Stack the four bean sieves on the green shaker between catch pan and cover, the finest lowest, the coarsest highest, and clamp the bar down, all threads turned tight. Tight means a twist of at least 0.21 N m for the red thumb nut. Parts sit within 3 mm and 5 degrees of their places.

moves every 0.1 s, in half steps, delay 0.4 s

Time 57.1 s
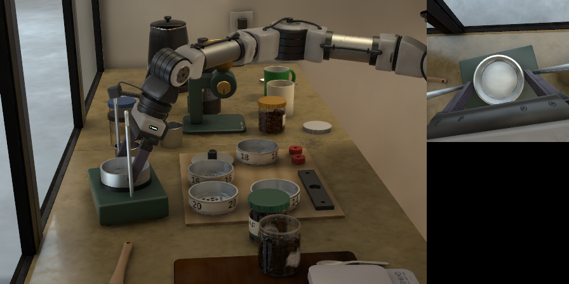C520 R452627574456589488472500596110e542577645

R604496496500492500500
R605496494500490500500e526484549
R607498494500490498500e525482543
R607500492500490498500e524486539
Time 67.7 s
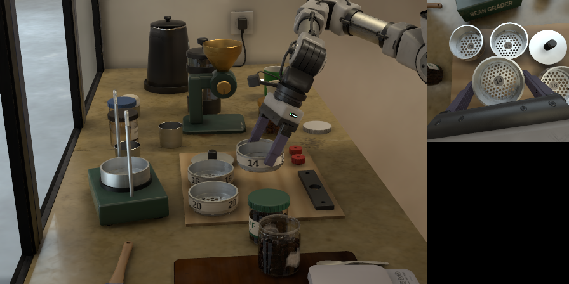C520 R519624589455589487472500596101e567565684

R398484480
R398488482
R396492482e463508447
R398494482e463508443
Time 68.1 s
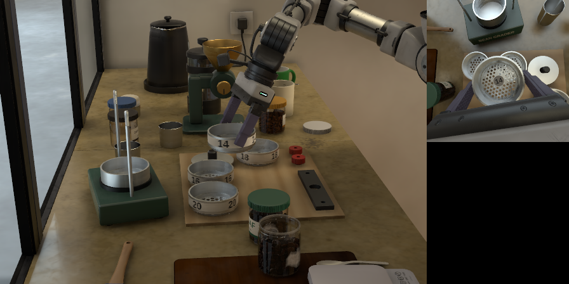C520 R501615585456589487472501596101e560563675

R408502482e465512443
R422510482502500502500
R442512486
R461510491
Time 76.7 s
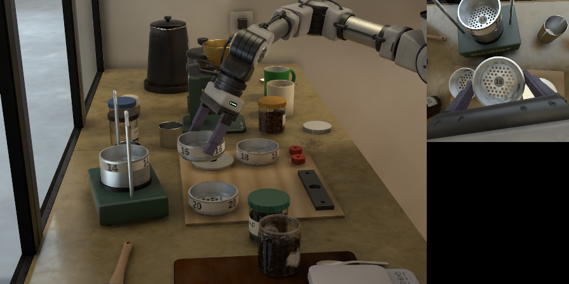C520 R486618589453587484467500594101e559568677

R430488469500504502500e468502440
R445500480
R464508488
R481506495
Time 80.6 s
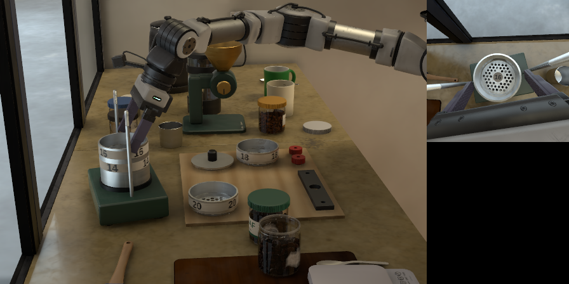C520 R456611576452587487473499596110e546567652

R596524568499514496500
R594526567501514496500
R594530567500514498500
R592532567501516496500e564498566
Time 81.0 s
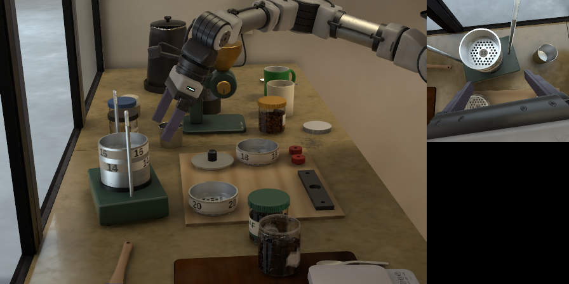C520 R471611587452587490478499598110e553565666

R591534569501516496500e568498563
R590536568501514496500e571502559
R590538568499514496500e575510558
R588538566499514496500e578510554
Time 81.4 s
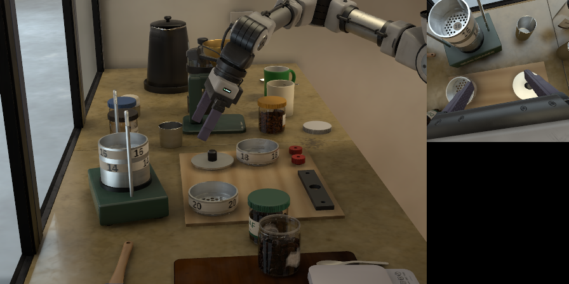C520 R491617601452588495488499599110e565564682

R583536561500512498500
R570534553500510498500
R552530542500506498500
R532524528
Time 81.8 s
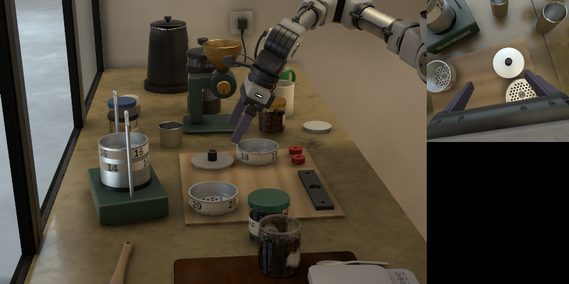C520 R512625617454589500501500600110e585565697

R514514513
R505506505
hold
R500500500
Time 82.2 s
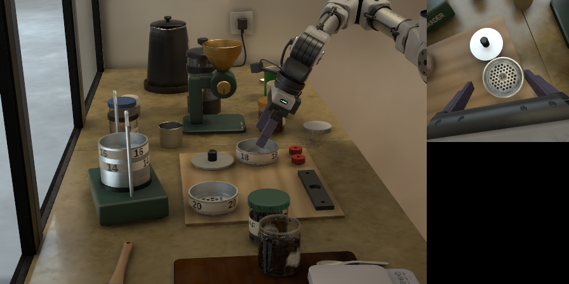C520 R525632627454589503506500600110e597568704

R498502500
R492508499500502500500
R484518497
R482524499
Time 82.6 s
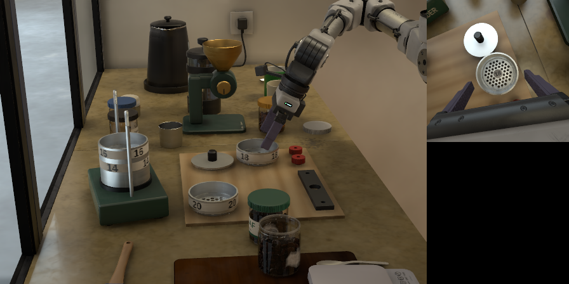C520 R527633628455589503506499600110e598568704

R484528501
R488526500
R490522500
R494512501
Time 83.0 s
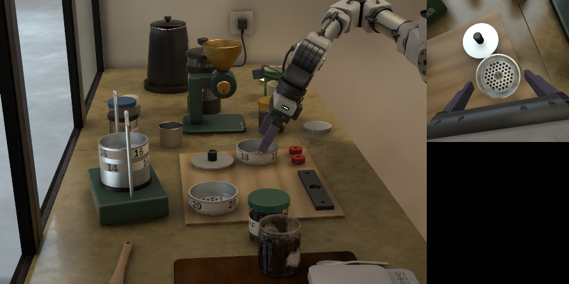C520 R524637628455589504507499600110e595570704

hold
R500500500
R500500500500500500460
R500500500500500500460
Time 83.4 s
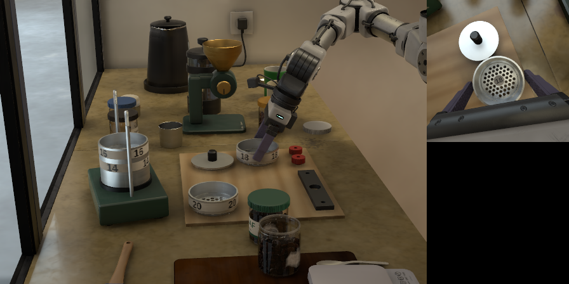C520 R522641628455589504507500600110e593573703

R500500500500500500460
R500500500500500500460
R500500500500500500490
R500500500500500500490
R500500500500500500490
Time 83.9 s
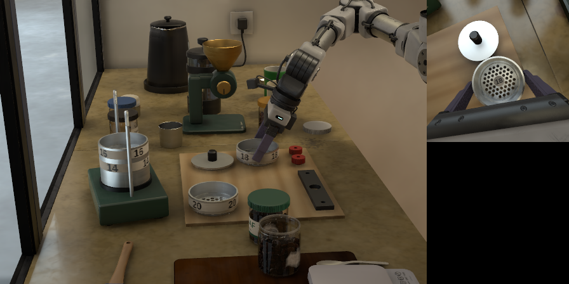C520 R522641628455589504507500600101e593573703

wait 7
R500484500498500500500
R498468498
R491446492
R481432482500498502500
R461428465500494502500e464458471
R446432448500490500500
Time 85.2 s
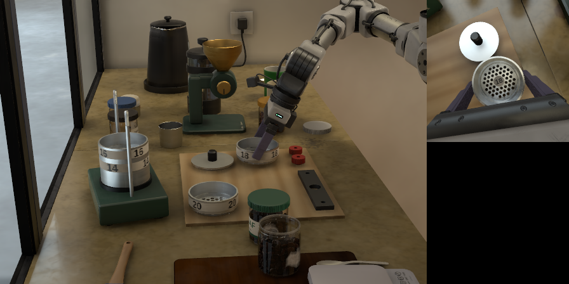C520 R522638628455589503507500600101e594572703

R436436438500488500500
R432444433500486500500
R429450431500486502500
R427454430500484502500e433484442
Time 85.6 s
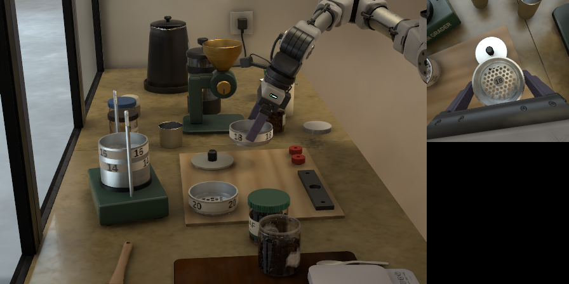C520 R514624621454589501503501600101e587564698

R427456430500484502500e438484438
R427458430500486502500e438488434
R425460430500486502500e441494433
R423462432500486500500e443496429
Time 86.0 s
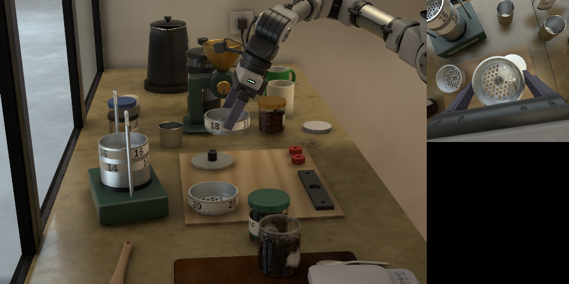C520 R500613607455589496493501600101e572561687

R420466433500486502500e446500426
R420470433500486502500e450504424
R423480442500488502500e456508427
R431490453500492502500e461510432
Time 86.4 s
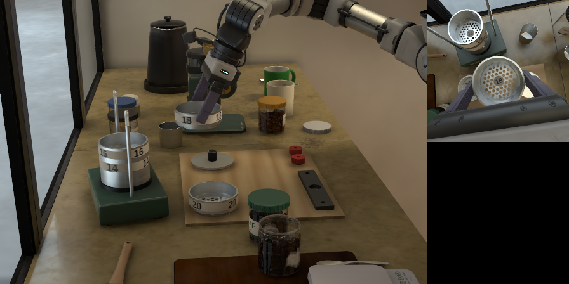C520 R484604592455589491482501598101e560559673

R445500468502496502500e474512451
R461504481500498502500e484510467
R479504492
hold
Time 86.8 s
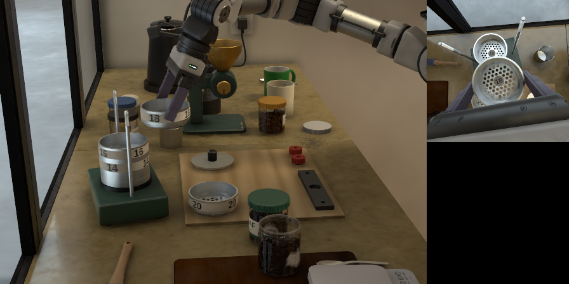C520 R468599579456589487474501596101e550560657

hold
R502500502
R498500502
R486502498502500500500
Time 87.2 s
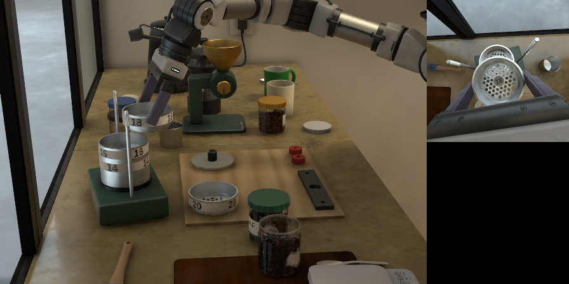C520 R463600577456589487473501596101e547561653

R473502493
R458506487502500500500
R448508487
R455510488
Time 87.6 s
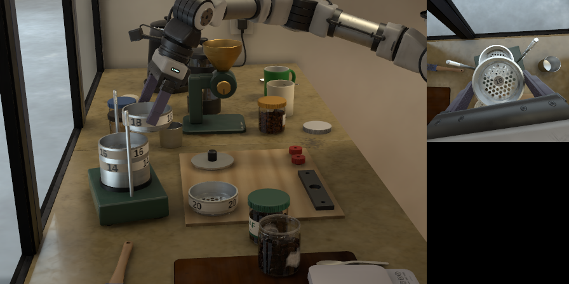C520 R462600577456589487473500596101e547562652

R469514491
R483516495
R490516496
R496518499e498502500
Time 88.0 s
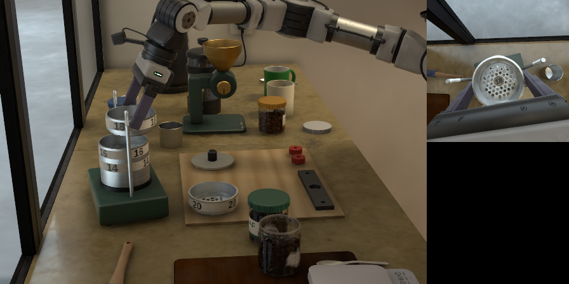C520 R453601574456589488473500596101e544564645

R500518500
R500518500
R500518500
R500510500
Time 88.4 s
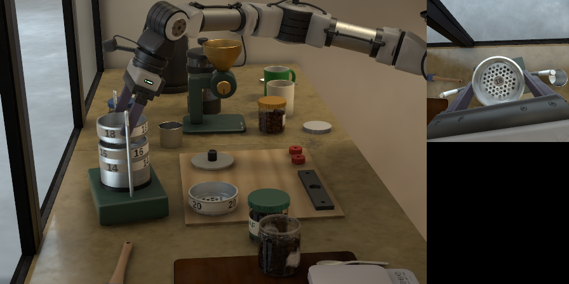C520 R450605573456589488473500596101e542567641

hold
hold
R500504500502500500510
hold
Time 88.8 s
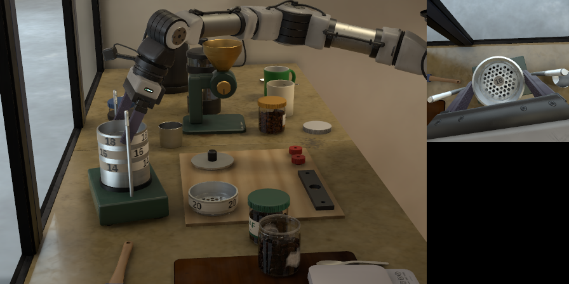C520 R450609573456589487473500596101e542568641

hold
hold
hold
hold
R502496500
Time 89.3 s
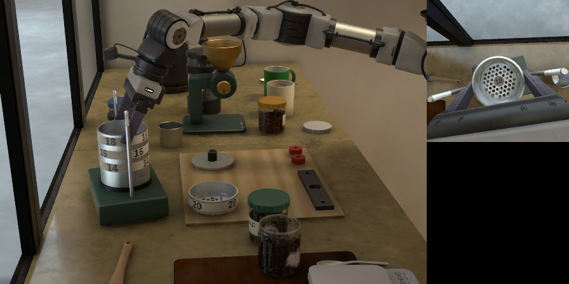C520 R450608573455589488473500596101e542568641

R506484503
R513472504
R533460506
R554456503500498500500e520466538
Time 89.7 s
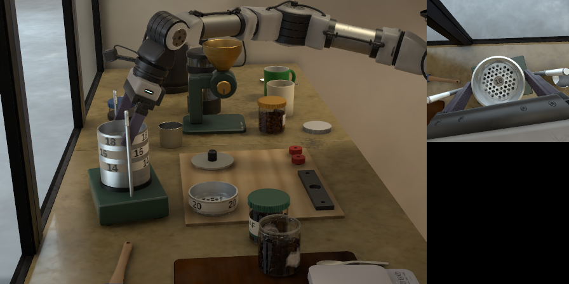C520 R450609573455589488473499596110e542568641

R577472499500496500500e525470553
R594498494498494502500e528480562
R599526489498494502500
R598546485500492502500
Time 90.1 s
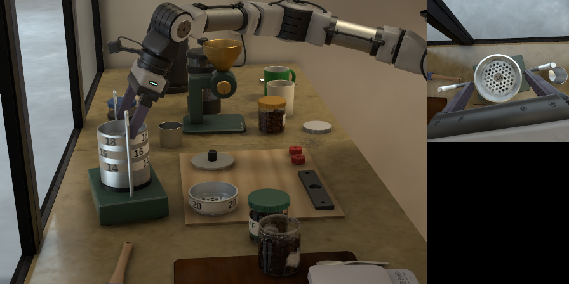C520 R455603574455589488473499596110e545563646

R593560482500492502500
R586568483498490502500e512516535
R580574482498490502500e508518526
R574578481498492500500e503524519
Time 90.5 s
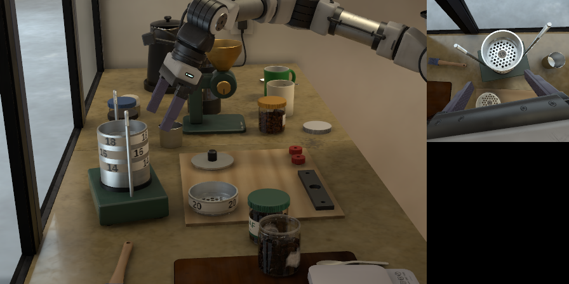C520 R474604573454588486469499595110e550561658

R562576480498494500500
R546570484500494500500
R527556486
R512540490500498500500
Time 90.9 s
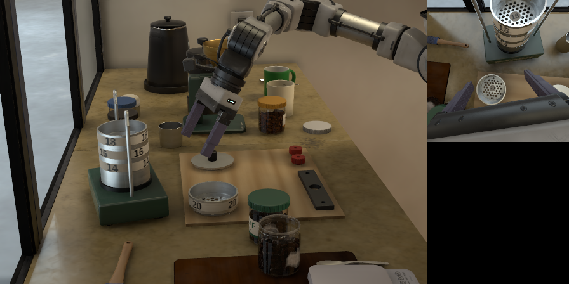C520 R490616569453587483464499593110e552564664

R503522494
hold
hold
hold
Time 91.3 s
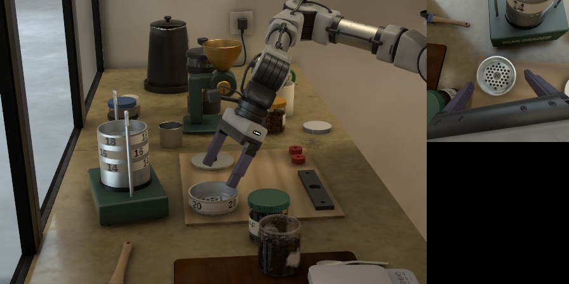C520 R500632566453586480460499592110e550571664

R492506497
R487516494498502500500
R485524491
R485526491
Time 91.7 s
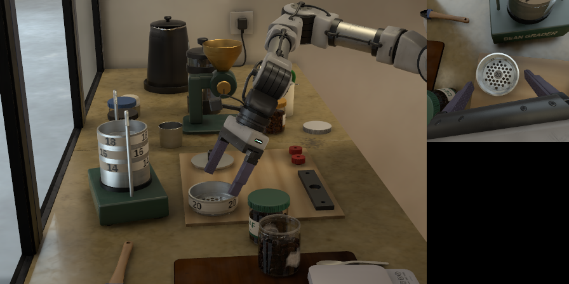C520 R500633565454586480460499592110e550572664

R487524494
R490520496
R494512497
hold
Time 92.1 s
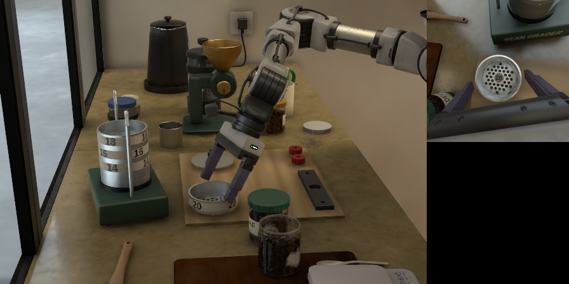C520 R497638564454586480461500592110e549575662

R500500500
R500500500500500500460
R500500500500500500460
R500500500500500500460
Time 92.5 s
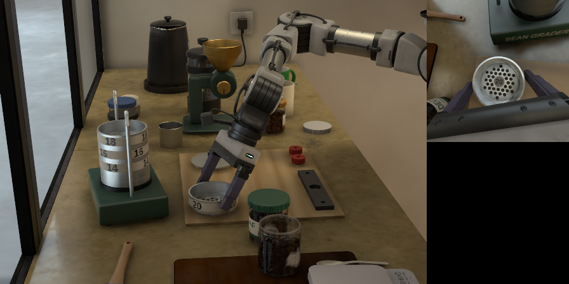C520 R495640563454586480461500592110e548577661

R502500500500500500460e500492498
R502500500500500500490
R500500500500500500490
R500500500500500500490
hold
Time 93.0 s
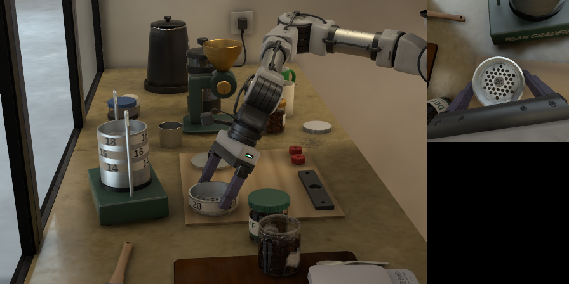C520 R495640563453586480461500592101e548576661

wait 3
R500484500
R500468500
R498444502
R495424505
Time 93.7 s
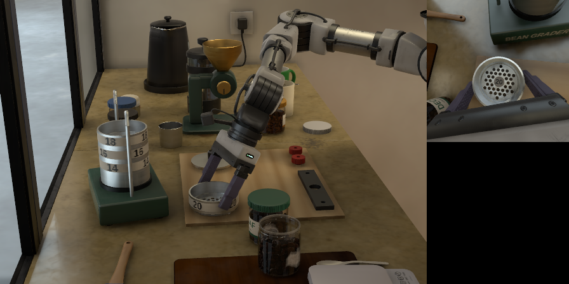C520 R496640563453586480461500592101e548576661

R488408512502502500500
R481400517500506500500e515448507
R472400523500508500500e515450505
R465402528500508500500e515456505
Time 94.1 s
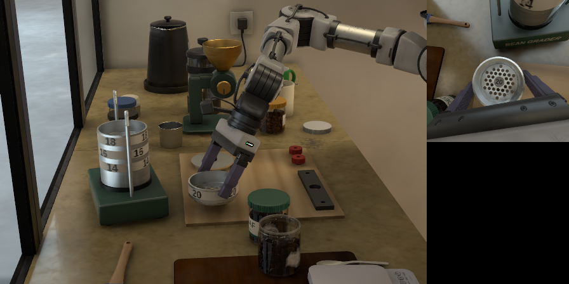C520 R495630563454586480461500592101e549571662

R455408535500508500500e514464502
R444416539500508502500e510470500
R432430541500508502500e503480492
R422444539502508500500e497488485
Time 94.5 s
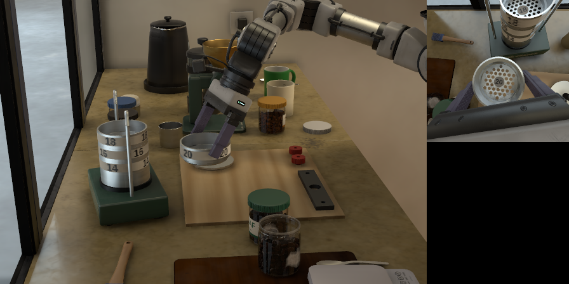C520 R490609568453586482465500594101e552561663

R418468526502506500500e486500473
R423486511500504502500e480506464
R439502500
R458508495
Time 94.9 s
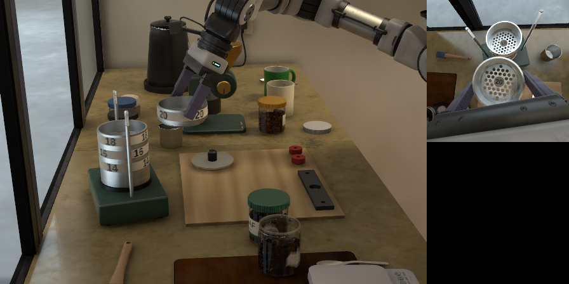C520 R477594576452586485470500595101e553556661

R479508494
hold
hold
hold
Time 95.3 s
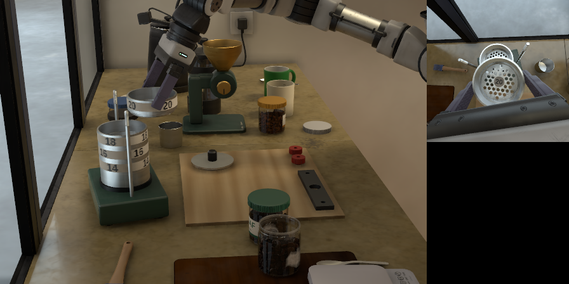C520 R464593577451586485472500596101e549558655

hold
hold
R487500496
R471500491
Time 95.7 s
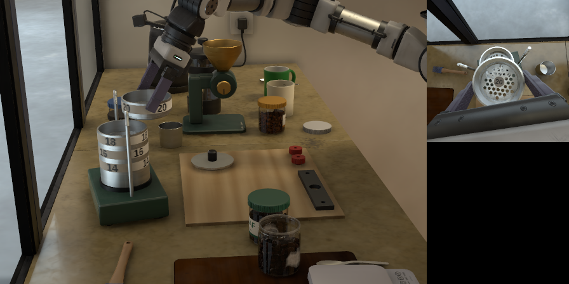C520 R463593577451586486472500596101e549559654

R456504486
R450506485
R456510486502502500500
R467512490e490504466
R481514495500500500500e495504483
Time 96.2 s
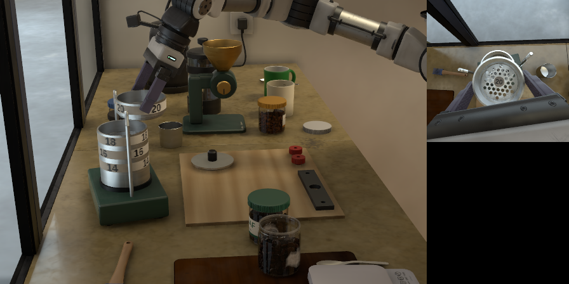C520 R457593575451586485472500596101e546560649

R492516499
R498520500
R500520500
R500518500
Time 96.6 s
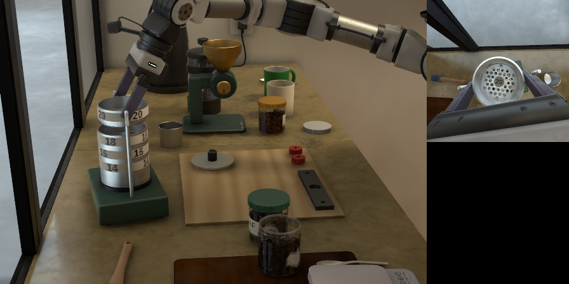C520 R450596573451586486472500596101e544562642

R500516500
R500510500
hold
hold
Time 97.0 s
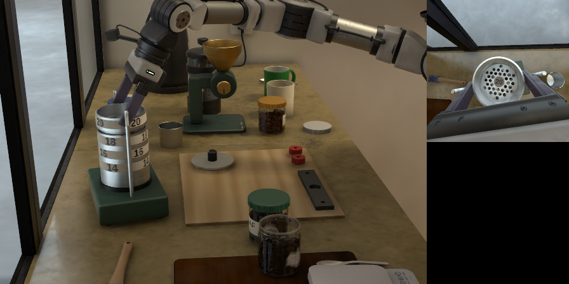C520 R450600573452586486472500596101e543564643

R500502500502500500510
hold
hold
hold
hold
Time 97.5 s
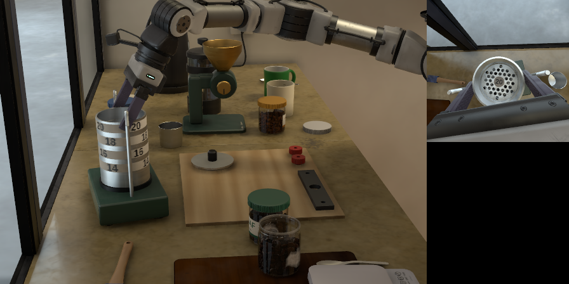C520 R450601573451586486472500596101e543565643

hold
R504492501
R510482504
R523468510
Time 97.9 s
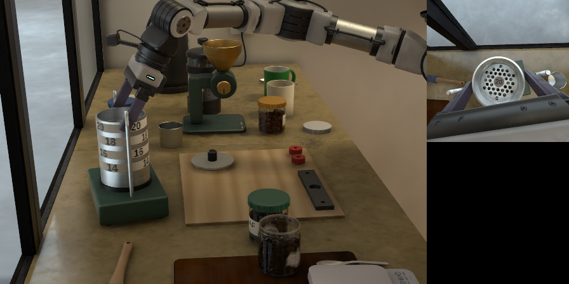C520 R450602573451586486472500596110e543565643

R537460519
R555464534500502500460e527468555
R568480553498506498460e538468576
R576502566498510498460
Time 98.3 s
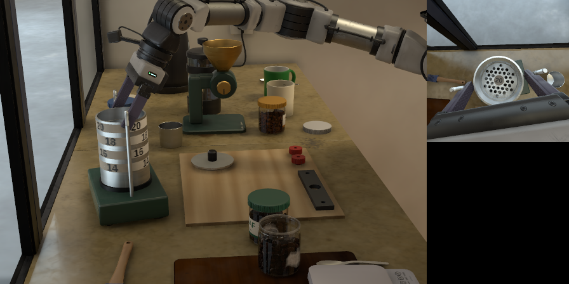C520 R452598574451586486472499596110e544563645

R575522570500512498500
R571536569500512498460
R568548567500512498460
R564556566500512498500e547510569
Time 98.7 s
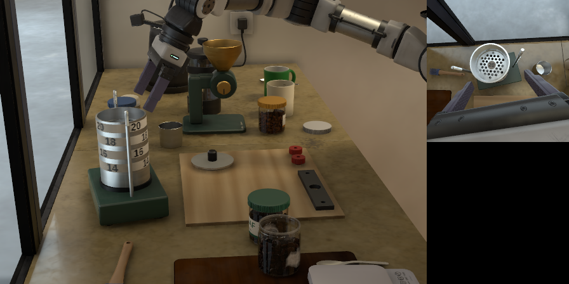C520 R465594584451586488476500597099e552558660

R560562565500512498500e548510563
R558564565500514498500e548518561
R560566563498514498500e549522557
R558566561498512498500e550522553
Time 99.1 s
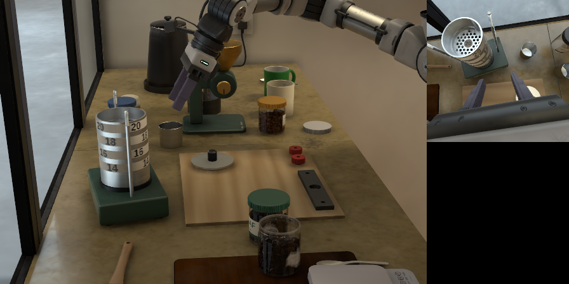C520 R480603598450586493485500599044e562559676

R554566560500512498500e547522547
R547566555500512498500e542524540
R536564547500508498500
R522556534500506498500
